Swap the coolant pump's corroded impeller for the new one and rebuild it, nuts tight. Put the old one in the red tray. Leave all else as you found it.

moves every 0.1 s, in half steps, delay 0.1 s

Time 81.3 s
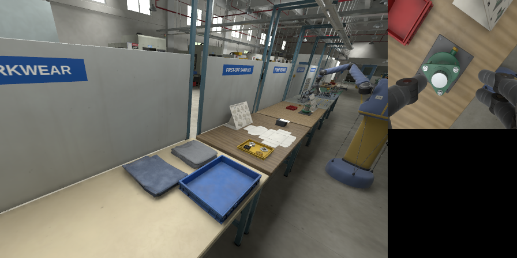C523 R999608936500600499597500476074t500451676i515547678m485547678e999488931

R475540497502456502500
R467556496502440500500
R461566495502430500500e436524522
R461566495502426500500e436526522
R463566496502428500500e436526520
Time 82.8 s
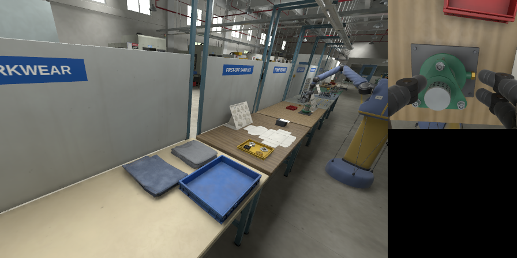C523 R991637936500600501569499572074t500451676i515547678m485547678e999495938

R500518498
R502536496
R502540496e482530514
R502532498
R500516496
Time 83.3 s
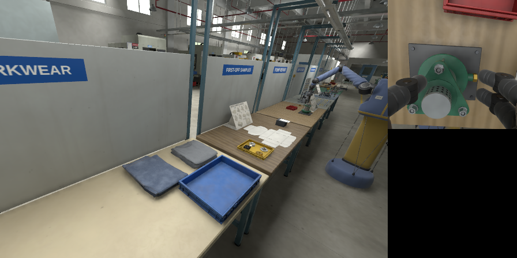C523 R991644936500600500569500572074t500451676i515547678m485547678e999498939

R502504496
hold
hold
hold
hold
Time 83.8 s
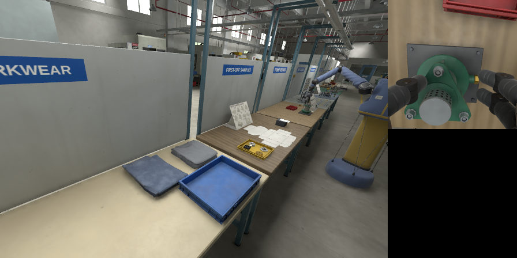C523 R991646935500600501569500572074t500451676i515547678m485547678e999500940

R498498498
R496500498
hold
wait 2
R502496500
R504498502
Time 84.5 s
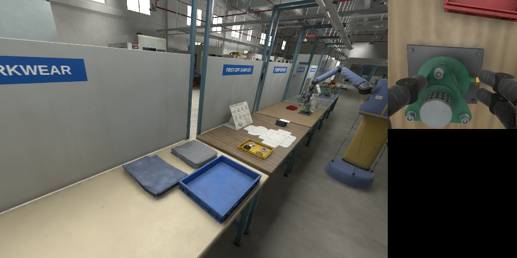C523 R990646936500600501569500572074t500451676i515547678m485547678e999500940

R508500501
R512500503500498500500
R512500503
R508502501
R504506498
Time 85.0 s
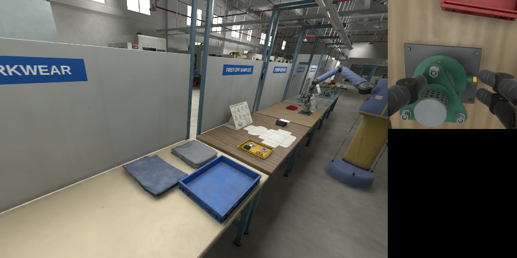C523 R992647937500600500569500573074t500451676i515547678m485547678e999499940

R502510498
R500510498
R500508498
R502498498
hold
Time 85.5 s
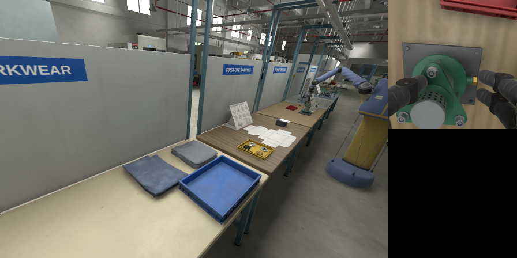C523 R993649937499600500569501573073t500452676i515547678m485547678e999500940

R500496498t500500501
hold
R500498498
hold
R494498499
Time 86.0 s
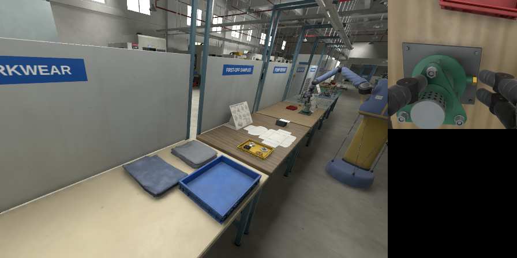C523 R993649937500600500569500573073t500451677i515547678m485547678e999500940

R475498497
R464498504
R480498533
R504496550
R520494534
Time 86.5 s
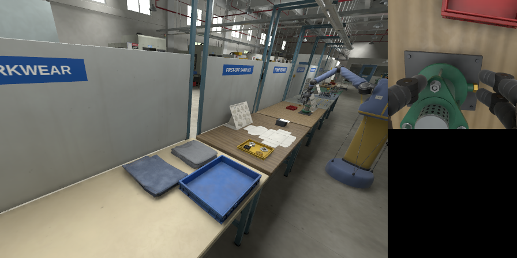C523 R988649941500600500569500573074t500451677i515547678m485547678e999501940

R523496505
R517496488
R514498482t500502499e500510504
R518500480t500504499
R522502481500498498500t500505499
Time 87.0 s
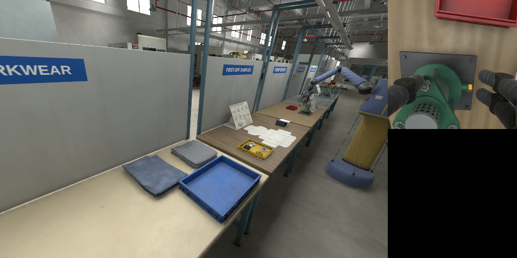C523 R991648942499600500570501572078t500447677i515547678m485547678e999499940

R525502489t500508500
R521502491t500510500
R512502482t500511500
R495502476t500511500
R468502482t500508500
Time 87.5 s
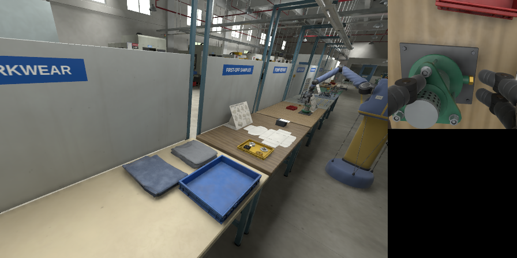C523 R994648938499600500569501572073t500452676i515547678m485547678e999499939

R454498500
R472498532t500500501e473518507
R500496548t500496500
R520496534t500495500
R525496505t500496499
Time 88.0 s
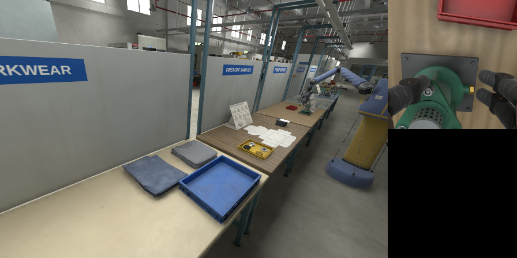C523 R989649944500600500569500572072t500453677i515547678m485547678e999500940

R517496488t500498500
R513496478
R517496474
R523498477t500503500
R527502487t500507500
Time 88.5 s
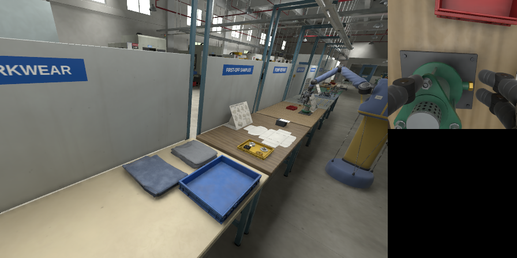C523 R991648941499600500570501571079t500445677i515547678m485547678e999499940

R521502491t500509500
R512502484t500510500
R495502476t500511499
R467500480e463522509
R453498498t500505500
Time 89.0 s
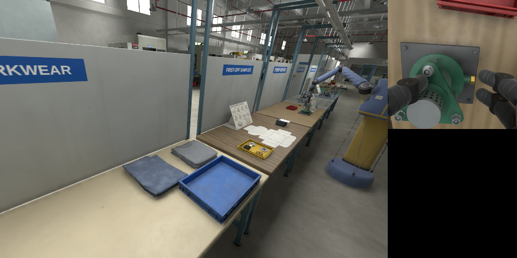C523 R993649937500600500569500572071t500454676i515547678m485547678e999499939

R472498532t500498500
R500498550t500496500
R520496534t500495500
R525496505
R517496488
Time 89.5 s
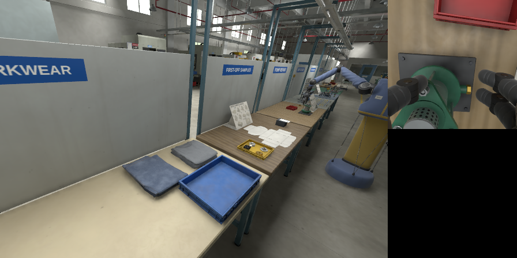C523 R990649944500600500569500572074t500451676i515547678m485547678e999500940

R512496480
R517498476
R523500477t500503501
R525502487t500506501e502508504
R521504491t500508501
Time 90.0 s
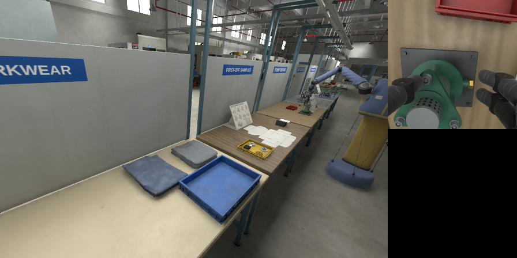C523 R992648940499600500570501572080t500445676i515547678m485547678e999499939

R512504484t500510500
R495502476t500511500
R468500482t500509500
R454498500
R472498532t500499500
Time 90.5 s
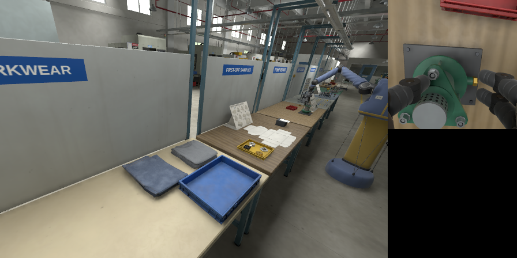C523 R990648937500600500569500573069t500456677i515547678m485547678e999500940

R500498548t500496499
R520494532t500495499e510506503
R525494505t500497500e512506503
R517496488
R512498480
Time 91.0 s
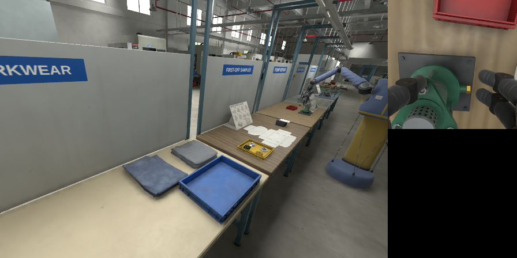C523 R990648944499600500569500572075t500450676i515547678m485547678e999500940

R517500476
R523502477t500503500
R525502487t500506500
R521502491t500509500
R512502484t500510500
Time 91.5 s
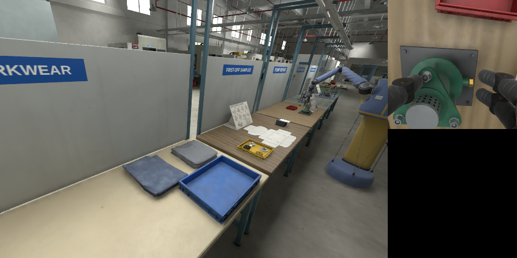C523 R994648939499600500569501572080t500445677i515547678m485547678e999499940

R497502476t500511499
R468500482t500509499
R454498500
R472498532t500498500e473518507
R500496550t500495500
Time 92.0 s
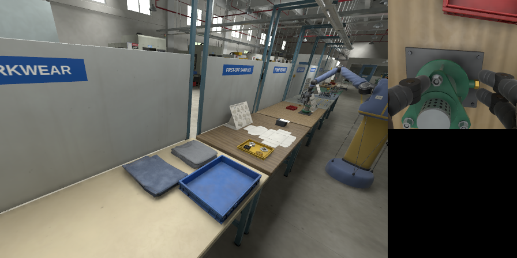C523 R988649938500600500569500572068t500456676i515547678m485547678e999500940

R520494534
R525496505t500497500
R514496486t500499501
R512498480
R517500476
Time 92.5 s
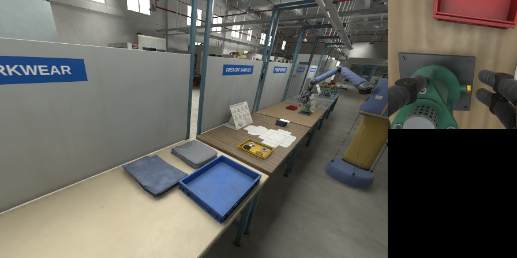C523 R990648943499600500570501571076t500449676i515547678m485547678e999500940

R523502477
R525504487t500506500
R521502491t500509500
R512502484t500510500
R497502476t500511500
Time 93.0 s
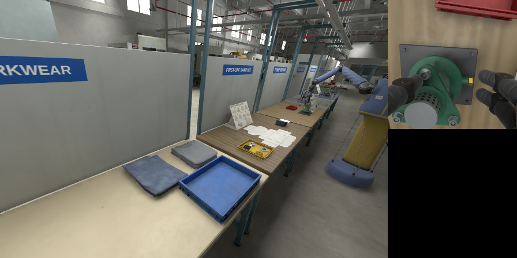C523 R994648939499600500569501572079t500446677i515547678m485547678e999499939

R468500482t500509499e463522509
R452498490
R465498494t500498500
Rt500496500
Rt500496500
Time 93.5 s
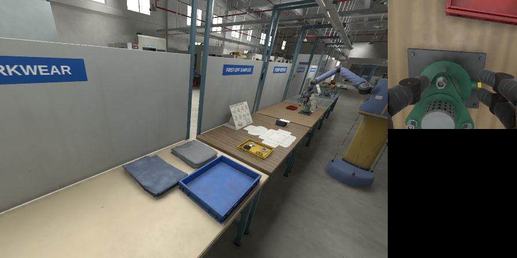C523 R987649937500600500569500572070t500455676i515547678m485547678e999501940

Rt500497500
hold
R500498500
R503498522
R508496549
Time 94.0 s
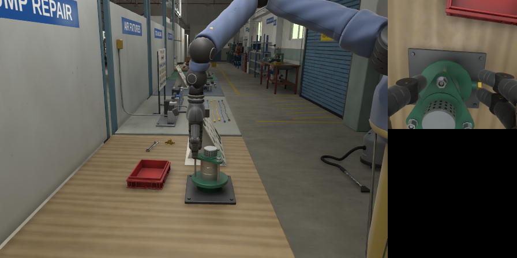C515 R504588518500600500501500600074t500451676i515547678m485547678e570440583

R482496546
R505496528
R519496508
R520496497
R525498493t500502500
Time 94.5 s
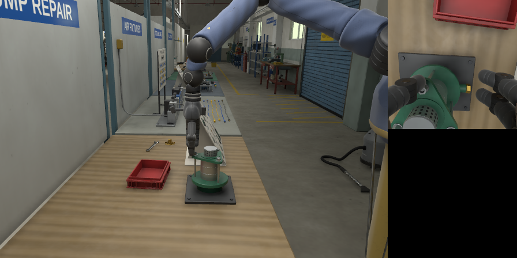C515 R502587524499600500503500600076t500448676i515547678m485547678e573439584

R531500495t500504500e499508504
R529502504
R525502510t500508500
R520502502t500510500
R518502488t500511500
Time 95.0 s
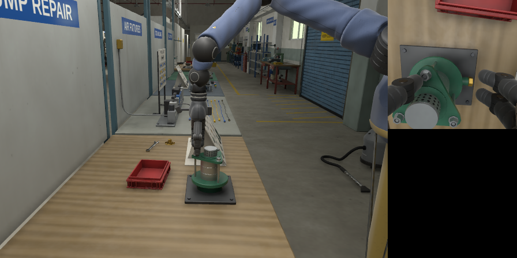C515 R508587524500600499502501600080t500445676i515547678m485547678e575438586

R501502471t500511500
R476498461
R460496484
R457496526t500497500e486512492
R478496541t500495500
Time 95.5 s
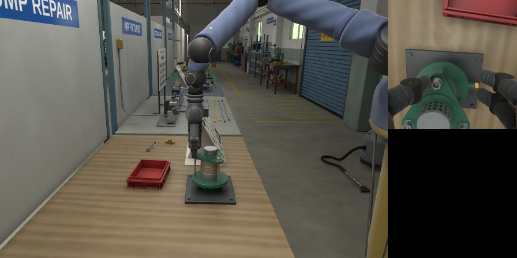C515 R503588520500600500502500600068t500457676i515547678m485547678e571440583

R506496529t500495500
R520496510
R520496497
R525500493
R534500495
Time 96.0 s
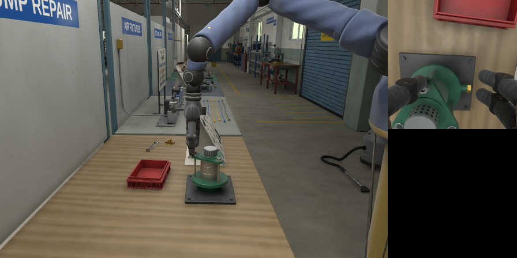C515 R503587524499600499503501600077t500448676i515547678m485547678e574439585

R532502503t500503500
R525502510t500507500
R520502502t500509500
R518502488t500510500
R501500471t500510500e475518487
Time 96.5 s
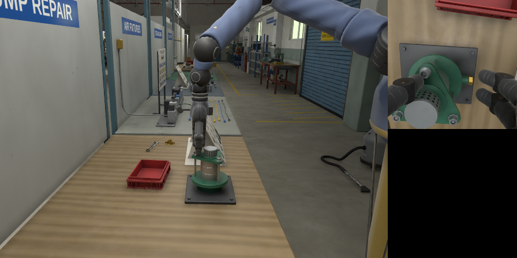C515 R509587523500600499502501600077t500448677i515547678m485547678e576438586

R476498458t500507500
R460498484t500502500
R459498527t500497500
R480496542t500496500
R506494529t500496500
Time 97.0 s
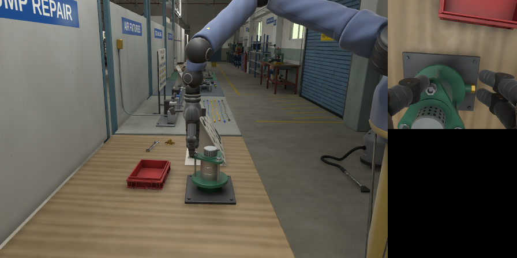C515 R501588523500600500502500600071t500454677i515547678m485547678e571440583

R519496508
R520498497
R525500493
R531500498t500503500e501506506
R530498507e503506507
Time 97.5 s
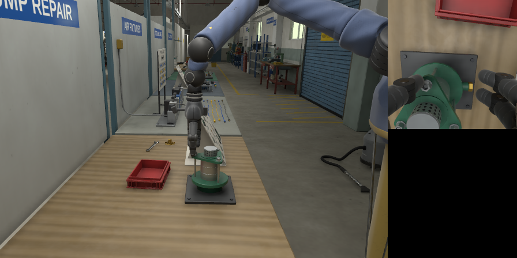C515 R504587523500600499503501600079t500446677i515547678m485547678e573438584

R523498512t500508500
R520500502t500510500
R519502487t500512499
R501500471t500511499
R476498461
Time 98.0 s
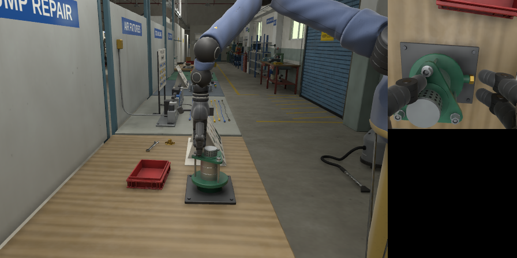C515 R509588522500600500502500600072t500453676i515547678m485547678e575438586

R460498484t500501500
R457498526t500496501e484512491
R480496542t500495501e501506506
R505494531
R520496510
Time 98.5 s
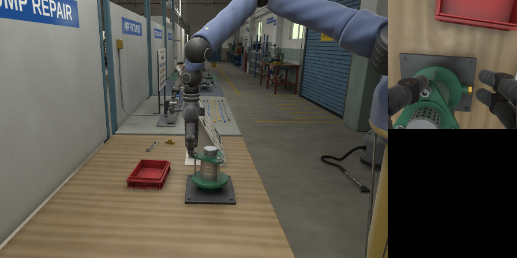C515 R502588525500600500502500600074t500451677i515547678m485547678e572439584

R520498497
R525498493
R532498496
R532498503t500505499
R525498510t500508499
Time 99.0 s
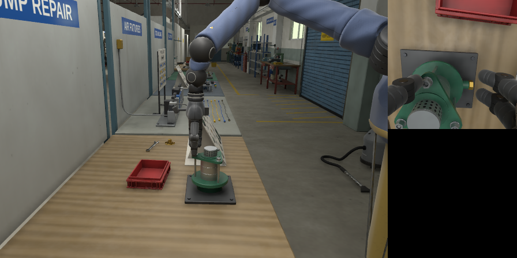C515 R506587523499600500503500600081t500444677i515547678m485547678e574438585

R520500502t500510499
R520502490t500512500
R501500471t500511500
R475498460t500507500e462524478
R460498484
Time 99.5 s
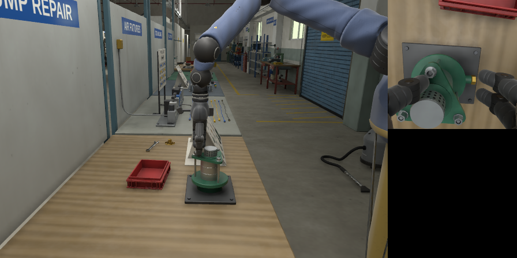C515 R508587520500600500501500600069t500456676i515547678m485547678e574438585

R459498527t500497500
R480496542t500495500
R506494529t500495500
R520496510
R520496497
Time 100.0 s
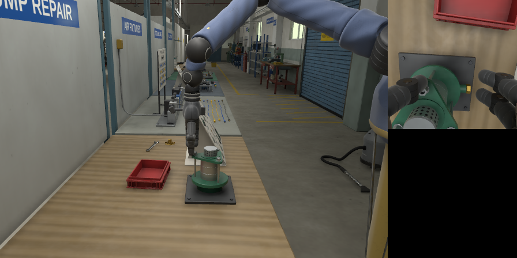C515 R502587525500600500502500600074t500451676i515547678m485547678e572439584

R525498493
R532500496
R531500505
R525500510t500507501
R520500502t500510501e496510502
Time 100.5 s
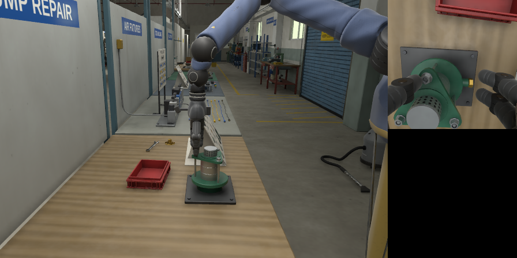C515 R507587523499600499502501600081t500444676i515547678m485547678e575438585

R518502488t500511500
R501502471t500511500
R478498459
R471498465t500503500
R486498482t500497499
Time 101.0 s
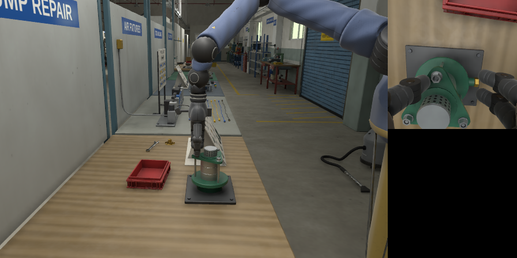C515 R506587518500600500502500600069t500456677i515547678m485547678e572439584

Rt500495499
Rt500496500
hold
hold
R484498526
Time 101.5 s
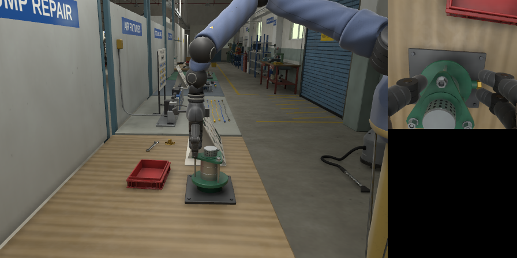C515 R505587517500600500502500600073t500452677i515547678m485547678e570440582

R471496548
R486496544e507502507
R509496521e507506510
R519496504
R521496495t500501500
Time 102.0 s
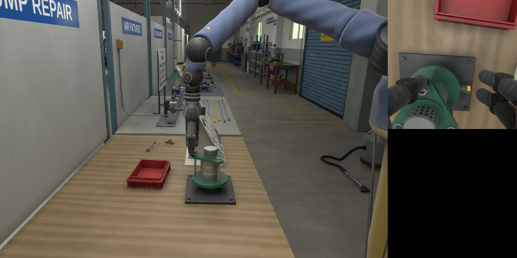C515 R502587525500600500502500600076t500449677i515547678m485547678e573439584

R527498493
R533498499t500504499
R530498507t500507499
R522500511t500510500
R518500498t500511500
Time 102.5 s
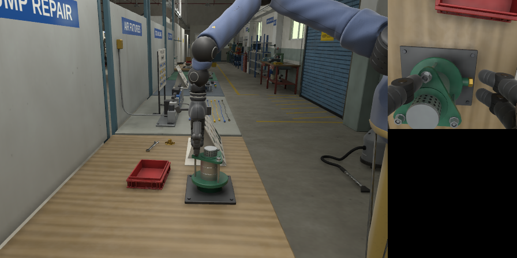C515 R507587524500600500502500600080t500444676i515547678m485547678e575438586

R514500483t500512500
R492500467t500510499
R470498463t500506500
R459498495t500502500e472520485
R462496532t500496500
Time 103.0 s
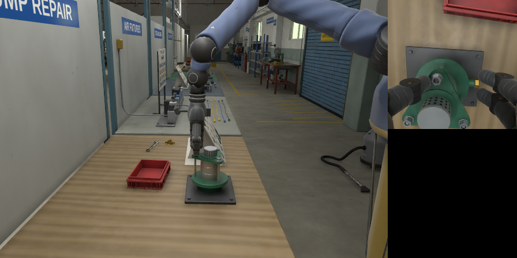C515 R504587519500600500502500600067t500457676i515547678m485547678e571440583

R486496539t500494500
R511496525t500495500
R521496505
R521496495
R527498493t500502500
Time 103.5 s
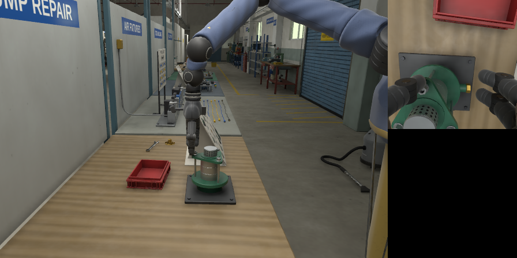C515 R502587524499600500503500600076t500449676i515547678m485547678e573439584

R533500499
R530500507t500506500
R522500511t500509500
R518500498t500511500
R514500483t500512500
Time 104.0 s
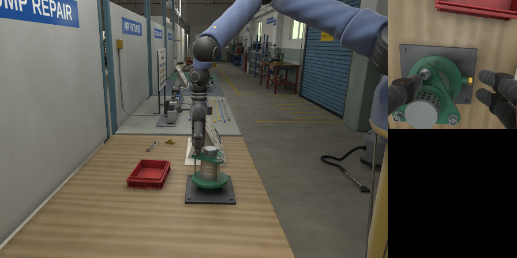C515 R509587524500600499502501600077t500447676i515547678m485547678e576437586

R493500465t500510500e470520483
R470498463e460526476
R459498495t500500501e471518482
R463496535t500496500e491506496
R488496541t500495500
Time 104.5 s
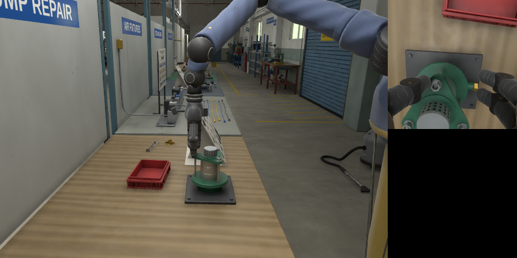C515 R503587521500600500502500600069t500456677i515547678m485547678e571440583

R511496523
R519496504
R521498495
R529498494
R534498497
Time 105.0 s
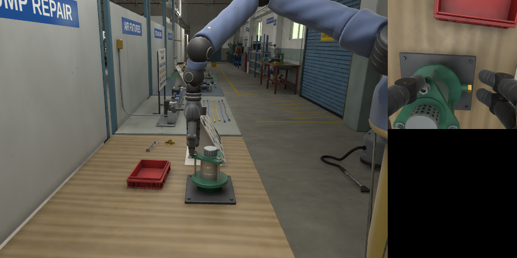C515 R504587523500600500503500600079t500446677i515547678m485547678e573439585

R530498507t500506499
R522498511t500509499
R520500500t500511499
R514500483t500512500
R492500467t500510500
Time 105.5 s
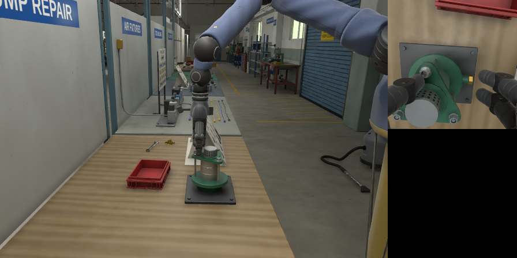C515 R509587523500600500502500600073t500452676i515547678m485547678e575438585

R470498463
R459498495t500501500e472520485
R464496533t500496500e493512500
R488496541t500495500
R511496525t500496500
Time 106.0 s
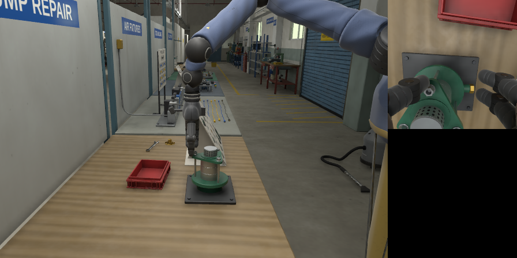C515 R501587524500600500502500600072t500453676i515547678m485547678e572440584

R519496504
R521496495
R527498493
R533498499t500504500
R530498507t500507500
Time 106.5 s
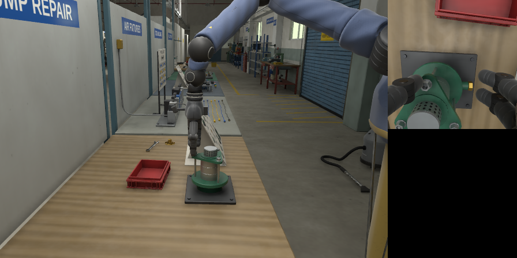C515 R505587523500600500503500600080t500444676i515547678m485547678e574438585

R523498509t500510500
R520500500t500511500
R514500483t500512500
R492500467t500510500
R470498463
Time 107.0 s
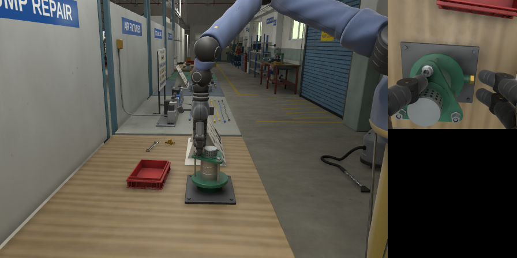C515 R508587521500600500502500600069t500455677i515547678m485547678e574438584

R459498495t500499500e472520485
R462496532t500495500e491512499
R488496541
R511496525t500497500
R519496504
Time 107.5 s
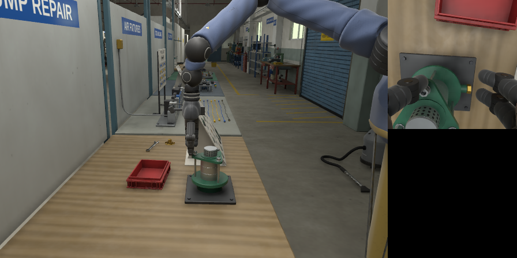C515 R502587524500600500502500600073t500451677i515547678m485547678e572439584

R521498495
R527498493
R533498499t500504500
R530498507
R522498511t500509499
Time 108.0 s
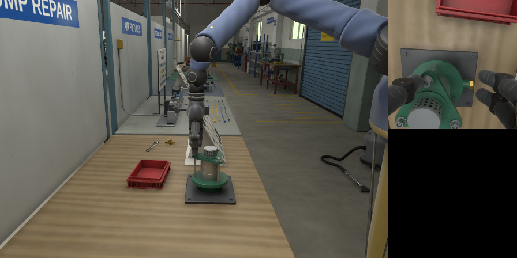C515 R507587523500600500502500600081t500444677i515547678m485547678e575438585

R520498500t500511499
R516500484t500512499
R493500468t500511499
R473498459t500506500e460526476
R475498470t500500501
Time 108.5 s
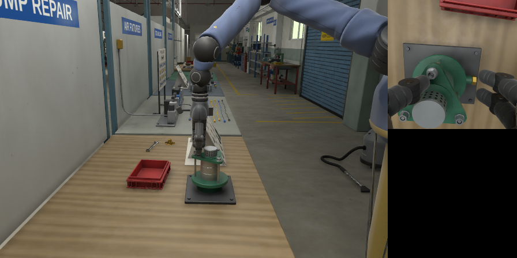C515 R508587520500600500501500600068t500456676i515547678m485547678e574438584

Rt500495501
hold
R506496499t500496500
R503496500
hold
